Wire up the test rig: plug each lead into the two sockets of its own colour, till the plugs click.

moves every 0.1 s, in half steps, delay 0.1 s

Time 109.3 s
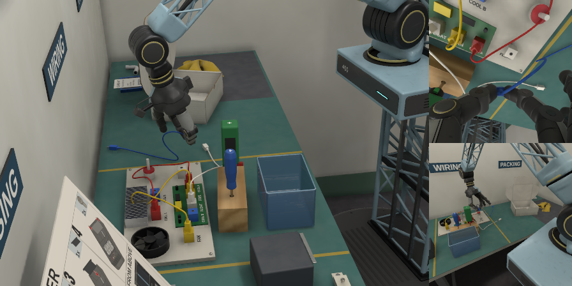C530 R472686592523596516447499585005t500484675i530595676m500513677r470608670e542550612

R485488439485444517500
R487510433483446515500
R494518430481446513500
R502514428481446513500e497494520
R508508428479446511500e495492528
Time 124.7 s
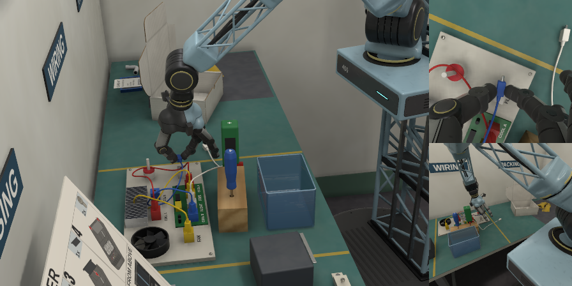C530 R465706599489597522590501544009t500482676i530597675m500515678r470596676e560564574

hold
R500504500i500503499
R498508500
R498512500
R500514502
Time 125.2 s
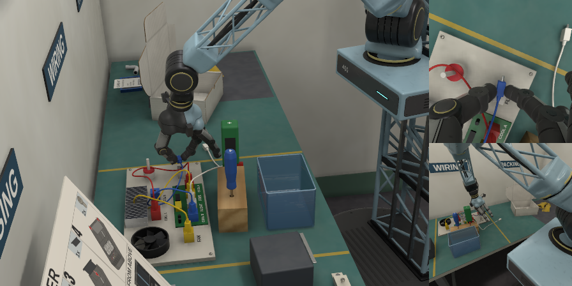C530 R465707599489597521590500544009t500482676i530603673m500515678r470601673e559564574

R500512502
R498512504502500500500
R498512504510500505500
R500512504518500509500
R500512502523500511500t500505498i500500499e550568418
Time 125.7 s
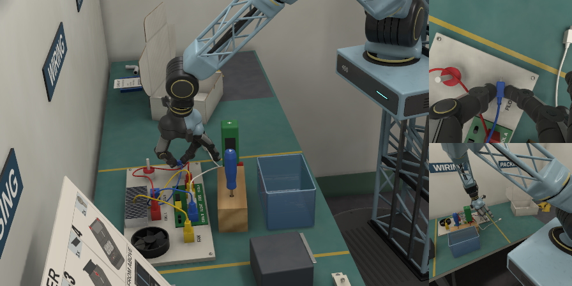C530 R464711600487596526590500543009t500483676i530603673m500515678r470601673e559568571

R500514502527500513500t500506497i500499500m500490496r500499501e563594401
R500518498527500513500t500507497i500497501m500489496r500497502e567604405
R500516498523500513500t500508497i500495503m500487495r500495502e560600421
R500510498t500509497i500494503m500486494e538566452
Rt500508497m500488495r500497501e517526481
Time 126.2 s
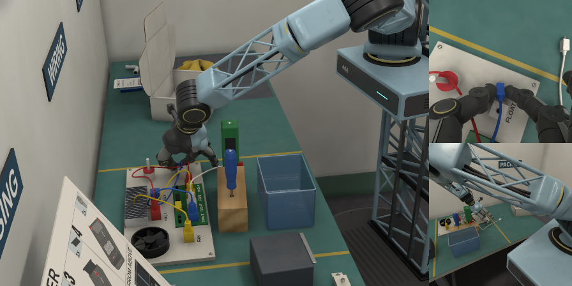C530 R464715600478586545590500543008t500483676i530599675m500514678r470597675e573589550

R500500500502498500500t500504498m500492497
Rt500504499i500502499m500493498r500502499
R500498500t500506498i500505497m500490496r500505498
R498488506t500512496i500507497m500481492r500507497e504502498
R495478510t500518492i500503498m500472486r500503498e508502496
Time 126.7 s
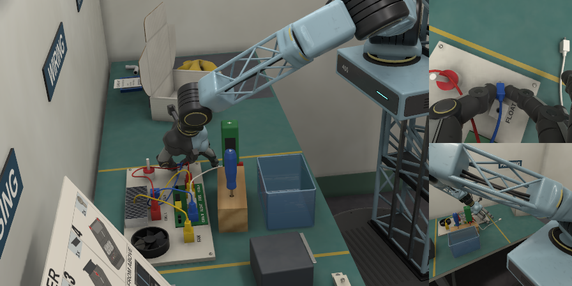C530 R464714600478586546590500544008t500483676i530599674m500515678r470599674e575593547

R496472506494498498500t500518492i500498501m500471486r500498501e497480510
R496468500488494493500t500518492i500495502r500495502e487448527
R497454488479486485500i500496502e478422547
R493438472469480476500i500496502r500496502e469410562
R488434455463478472500t500522489m500466481e452408580
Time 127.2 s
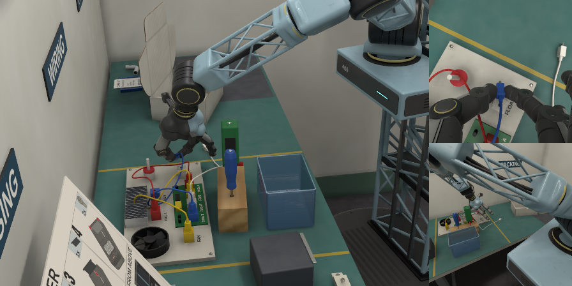C530 R463705599481592534586499551007t500484675i530597675m500514678r470597675e573584552

R483440445462476468500t500526487m500461477e435416591
R475458433462476464500t500529484m500456472e419448588
R468476426462476464500t500532482m500452467e404486577
R462502426464476462500t500535479m500448462
R463520432468478462500t500536478m500446459
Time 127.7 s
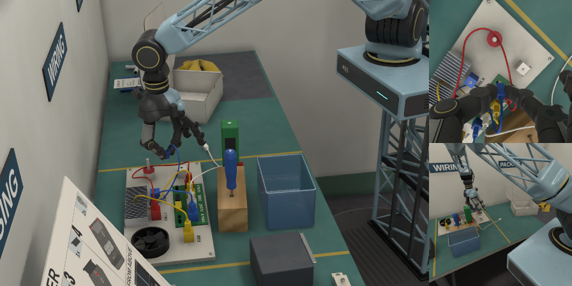C530 R456694579510599498570495571005t500485675i530595676m500514678r470595676e551570576

R469538446472480467500
R478544463477484471500
R489538481483490479500
R494528494489494487500
R500514498492496494500t500535479i500499501m500447461r500499500
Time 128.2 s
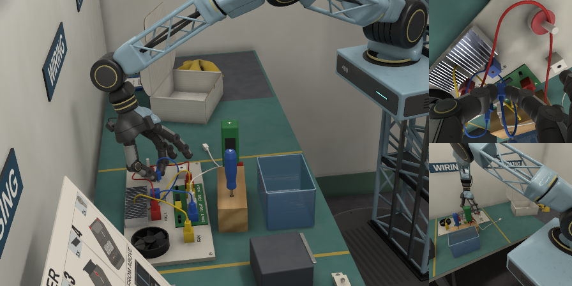C530 R452702571532593485560493580005t500485675i530595676m500514678r470595676e533583584

R500506500t500530483i500495502m500453468r500496502
Rt500525487i500492503m500459475r500492503
Rt500520490m500466481r500492503
Rt500517493i500498501m500471486r500497501
Ri500502499r500502499
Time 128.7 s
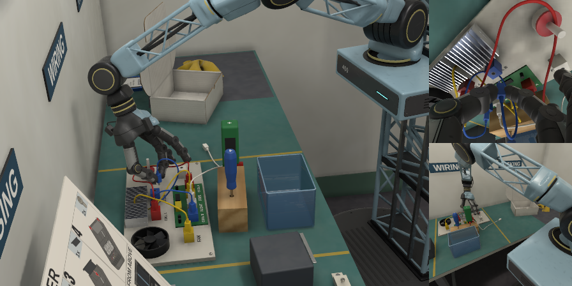C530 R452703571534592483559493581006t500485675i530588679m500514678r470588679e530585586

Ri500504498r500505498
hold
Ri500504499r500504499
hold
hold
R492502496502494502500
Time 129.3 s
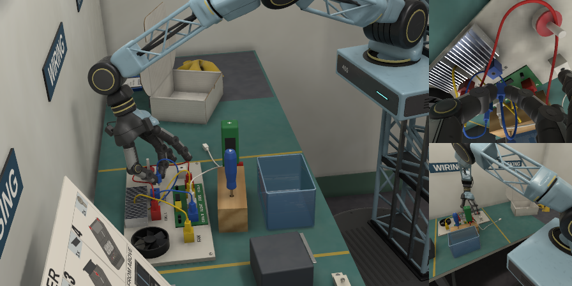C530 R452703571534592483559493581006t500484675i530594677m500514678r470594677e530585586

R484504493504488502500
R484506493504488502500
R488506495502492502500
R492506498
R496508500
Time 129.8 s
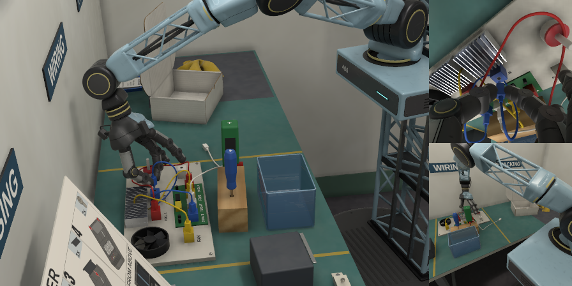C530 R448704569534593488552492585006t500484675i530594677m500514678r470594677e529589585

R500508500
R502506500
R502506498
R502508498
R504506498
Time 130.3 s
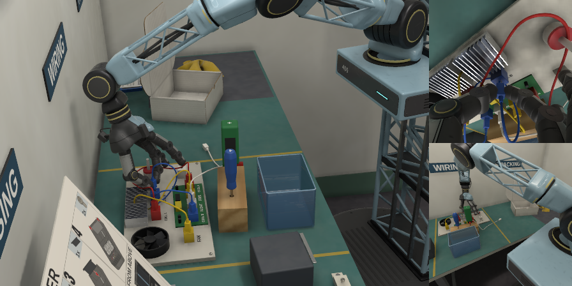C530 R448707569534593488552493585006t500484675i530594677m500514678r470594677e528590585

R506504498t500520491i500500499m500469483
R504506498t500523488m500463479
R500508500t500527486m500458474
R498510502t500530483i500501500m500454469
R500512500t500533480m500449464
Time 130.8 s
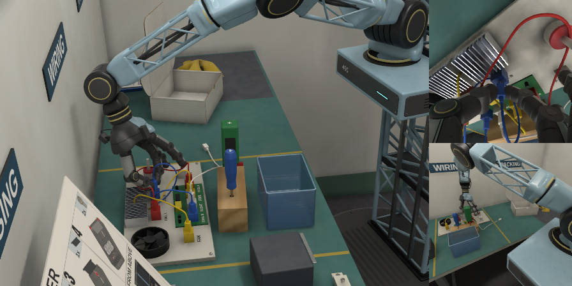C530 R449707569533593488552493585006t500485675i530594676m500514678r470594677e528590584

R500512500t500536478m500446459
R500514500
hold
hold
hold
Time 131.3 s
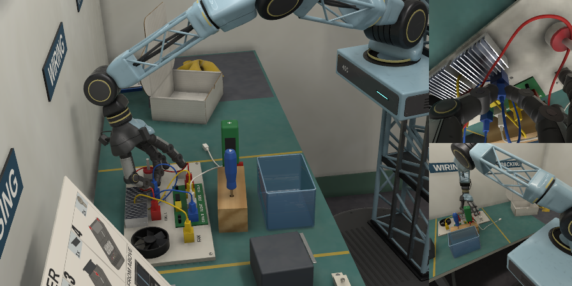C530 R449709569534593488552493585005t500486674i530595676m500514678r470594677e528591584

hold
R500514500
R500520500
R500518500
hold
hold
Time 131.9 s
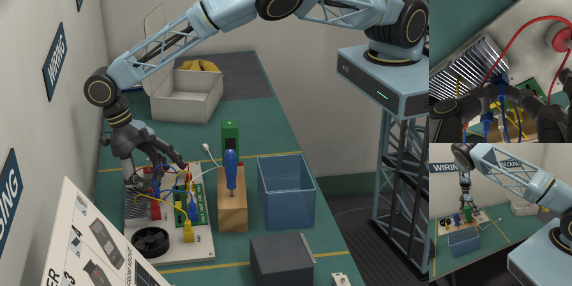C530 R449709569534593488552493585005t500486674i530595676m500514677r470594677e528592584

R500520500
R500522500
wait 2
R500508500
R500496500
R500494500
hold
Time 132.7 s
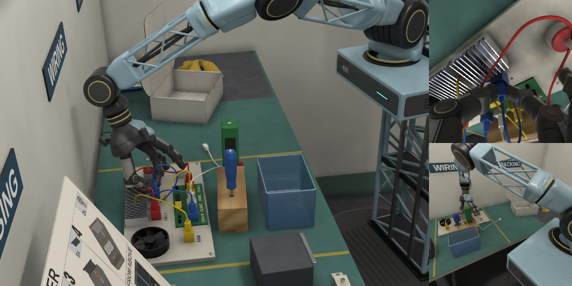C530 R449709569534593488552492585005t500486674i530595676m500514678r470594677e528591584

hold
R498500500t500532481i500503499m500450464r500503498
R498506500t500517492i500514492m500469483r500515492
Rt500498500i500517491m500496497r500517491
R500504500t500491502i500520487m500507501r500521487
Rt500490502i500517488m500508501r500515489
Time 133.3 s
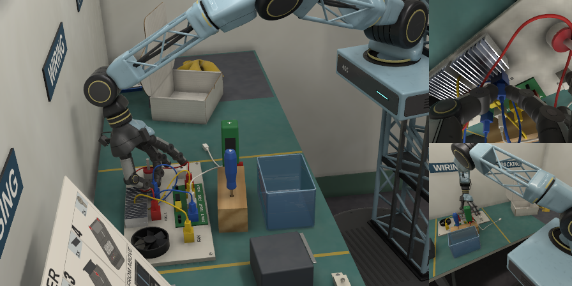C530 R449709569534593488552493585007t500485674i530606671m500515678r470607671e528591585

R500500500t500490502i500513490m500507501r500510492e502504494
Rt500495501m500503500r500505495
R500496500t500499500
R500494500m500499500r500505496
R500486500r500508493
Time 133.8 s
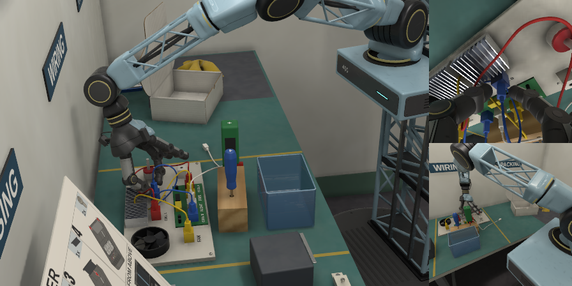C530 R449709569533593488552493585023t500476676i530624658m500522678r470619662e528591584

R502476500
R500468500r500504496
R500464502r500500499
R500462502
R504446508
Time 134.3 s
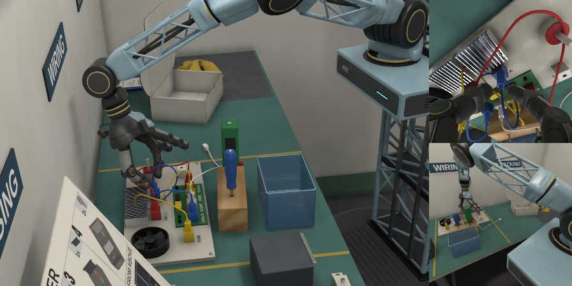C530 R449702569533593487552493585023t500476676i530623658m500522678r470624657e530588585

R507428516500502500500r500501500
R516422535502510504500
R525434555504514508500e550426505
R534468572505516510500
R538500584507516512500
